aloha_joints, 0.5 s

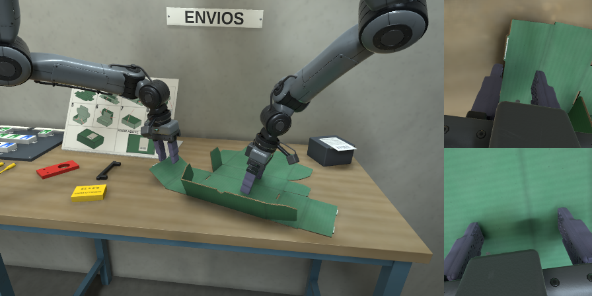R joints 49 26 -99 70 -41 -14 36, 407 -109 18, 0 25 -97, 100 -2 0, 94. L joints 0 24 -30 93 -48 -62 80, 360 158 58, 13 -9 -99, -2 -100 9, 38. Torso joints 719. Base. Camera -318 -326 435, 84 37 -38, 42 -91 3
[0.008, 0.417, -0.526, 1.615, -0.846, -1.079, 1.395, 0.41, 0.849, 0.454, -1.729, 1.228, -0.714, -0.241, 0.634, 1.00, 0.719, 0.000, 0.000, 0.000]

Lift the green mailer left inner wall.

[0.011, 0.466, -0.554, 1.566, -0.784, -0.970, 1.355, 0.38, 0.833, 0.443, -1.734, 1.205, -0.686, -0.229, 0.617, 1.00, 0.718, 0.000, 0.000, 0.000]
